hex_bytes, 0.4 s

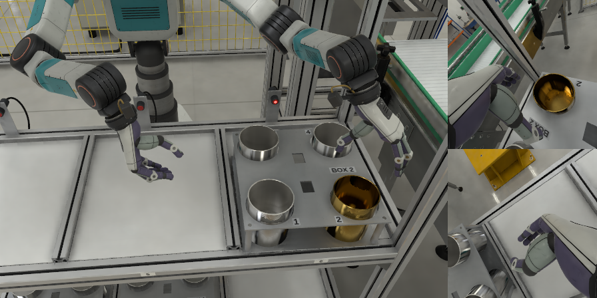R -109 600 585, 84 53 12, -42 77 -47, 37, tips 15 19 122, 21 70 123, 4 70 123, -13 71 119, -28 72 108. L 310 571 577, -9 99 -6, -86 -5 52, 93, tips 15 16 118, 22 -109 116, 4 -111 119, -12 -112 116, -28 -107 94. Camera 733, 1 68 73, 100 -1 0

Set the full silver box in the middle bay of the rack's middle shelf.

8927A6A0B91AA0EAC3ABA8058168028068017FF7FA80980580080080080080080074678582C7879464F1000800800800800800800800800800800800800800800800
